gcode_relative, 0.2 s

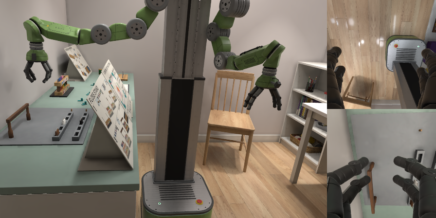R 79 -775 200, -2 -3 -100, -2 100 -3, 40, tips 18 -28 147, 18 28 147, -18 28 147, -18 -28 147. L 350 294 168, 0 0 -100, 0 -100 0, 126, tips 18 74 147, 18 -74 147, -18 -74 147, -18 74 147. Base. Camera 1360 -318 502, -93 14 -33, 12 99 6

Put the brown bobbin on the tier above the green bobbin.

T1 G91 G1 X30.4 Y17.5 Z-10.4 A-0.1 B1.6 C0.0 S39.7
